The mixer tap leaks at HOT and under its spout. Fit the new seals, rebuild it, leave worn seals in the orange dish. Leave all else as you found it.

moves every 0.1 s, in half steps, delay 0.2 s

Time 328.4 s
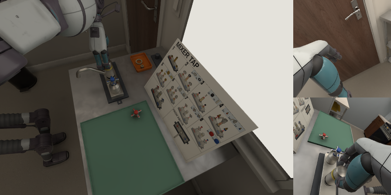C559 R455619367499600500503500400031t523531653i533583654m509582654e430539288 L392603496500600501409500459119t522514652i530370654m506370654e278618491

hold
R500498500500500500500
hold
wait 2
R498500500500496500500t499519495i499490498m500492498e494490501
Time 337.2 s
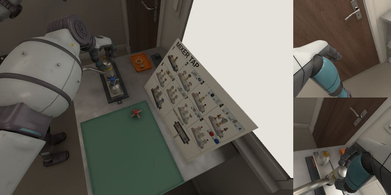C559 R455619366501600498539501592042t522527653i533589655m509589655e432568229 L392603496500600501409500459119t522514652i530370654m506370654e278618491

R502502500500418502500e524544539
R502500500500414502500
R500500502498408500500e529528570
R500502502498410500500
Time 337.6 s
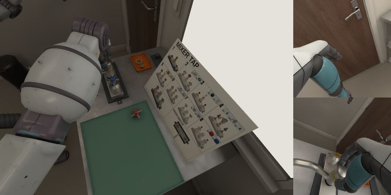C559 R456619366501600500477500597042t522527653i533589655m509589655e436578235 L392603496500600501409500459119t522514652i530370654m506370654e278618491

R500500502498440502500
hold
hold
hold
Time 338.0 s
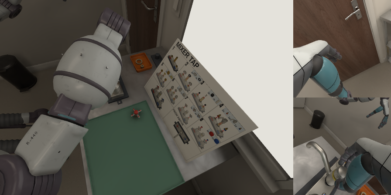C559 R455619367501600501434500575042t522527653i533589655m509589655e440582245 L392604496500600501409500458119t522514652i530370654m506370654e277618491

R500500500500500500500t500501500i500498500
Rt500505500i500495500m500496500
R500502502500504500500t500506500i500494500m500495500
R500500500500508500500t500505500i500494500m500495500
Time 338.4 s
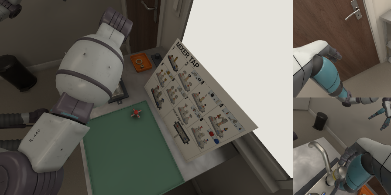C559 R456619366500600501433500574040t522527653i533588655m509589655e440582246 L392603496500600501409500459119t522514652i530370654m506370654e277618491

R500500500500518500500t500500499i500495500m500495500e493488481
R500500500500548500500t500505499i500497499m500498499 Le504502501
R500500500500578500500t501514497i499494498m500495498e475474433
R500500498502590500500t502523495i499491497m499492497
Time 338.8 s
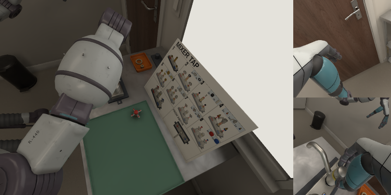C559 R456619367500600500440500580034t521529653i534582655m509584655e439580242 L392603496500600501409500458119t522514652i530370654m506370654e277617491

R500496498502588500500t503523494i499490497m499491497e470460440
R500496500502584500500t503523494i498489497m499489496
R500496500502582500500t503521494i498488497e477454469
R500496500504580497500
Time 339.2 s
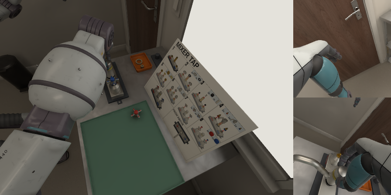C559 R456619366500600499496501600031t521532653i534582655m509585654e434573231 L392603496500600501409500459119t522514652i530370654m506370654e277617491

R500496500502578498500
R500496500502580498500e504494512
R500498500500584498500e519524531
R500498500500590500500
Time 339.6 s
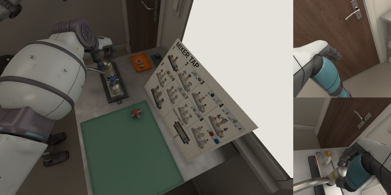C559 R456619366500600499544501590030t522532653i534582655m508584654e432567229 L392603496500600501409500458119t522514652i530370654m506370654e277618491

R500498500500596500500
R500498500498602498500
R500498500498610498500e519454610
R500498500496616501500
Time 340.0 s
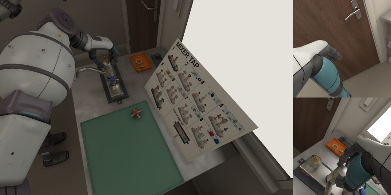C559 R456619367499600501592501540030t522532653i535583655m508584654e436567241 L392603496500600501409500458119t522514652i530370654m506370654e278618491

R500498500496618501500e508444628
R500498500496618501500e490418631
R498498500494618501500e473398626
R498498500494620503500e464402619
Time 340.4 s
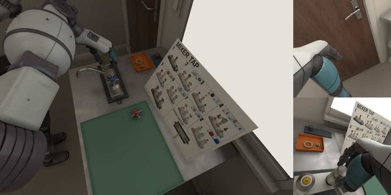C559 R456619367499600502596502471030t522532653i535582655m508583654e438560259 L392603496500600501409500458119t522514652i530370654m506370654e278618491

R500498500496620503500t501522494m500491497e464424607
R500498498498616500500e466440590
R498498498498580500500e477464558
R498496500498536502500
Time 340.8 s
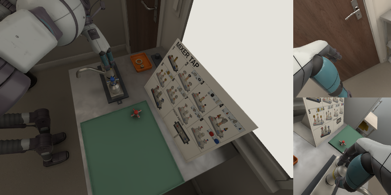C559 R456619367500600501543501410030t522532653i535582655m508583654e433542281 L392603496500600501409500458119t522514652i530370654m506370654e278618491

hold
R498498498
hold
R498498500500500500500
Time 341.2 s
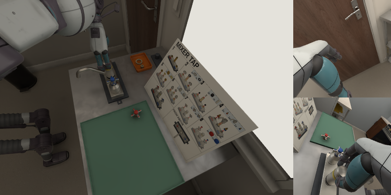C559 R456619367500600500507500400030t522532653i534582655m508583654e430538289 L392603496500600501409500459119t522514652i530370654m506370654e278618491

hold
hold
hold
R498498500500496500500t501515497i498491498m500494498
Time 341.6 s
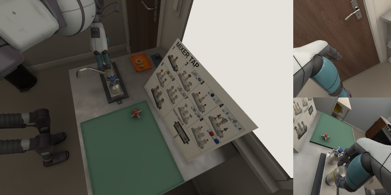C559 R456619367500600500507500400030t522532653i535582655m508583654e430538289 L392603496500600501409500459119t522514652i530370654m506370654e278618491

R498498498500494500500t500504499i499497499m500498499
R498498498500490502500t500499500i500501500m500501500
R498498500500480502500
R498498500500444500500i500501500m500501500
R498498500500406500500t499500500i500501500m500501500e496484446
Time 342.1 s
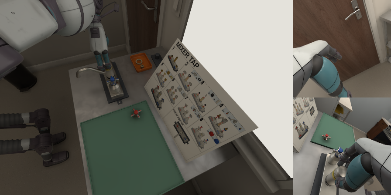C559 R456619367499600500512500401034t522530653i535583655m508584654e430538288 L392603496500600501409500458119t522514652i530370654m506370654e277618491

R498498498500384500500t500497500i500503500m500503500
R498500498502380498500t500496500i500504500m500505500e506510398
R498500498502380498500i500503500m500503500e519546378
R500502500502380500500t500499500i500502500m500501500e533596363
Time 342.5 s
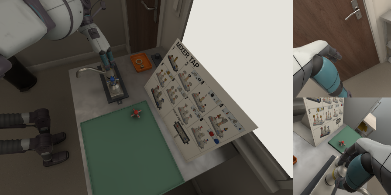C559 R456619367499600499561500420036t522529653i535586655m508586654e429536280 L392603496500600501409500459119t522514652i530370654m506370654e277618491

R502500498502380500500i499501500e526606358
R503502495502382500500t499501500m501499500
R499496496504388497500
R498498498504394499500e486554395
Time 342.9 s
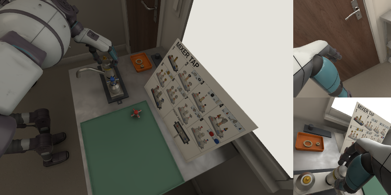C559 R456620367499600498600501491042t522526653i534589655m508589654e434550255 L392604496500600501409500459119t522514652i530370654m506370654e277618491

R500498498504402499500
R504500497504410501500
R504500497504416501500e493542455
R502498500502420502500
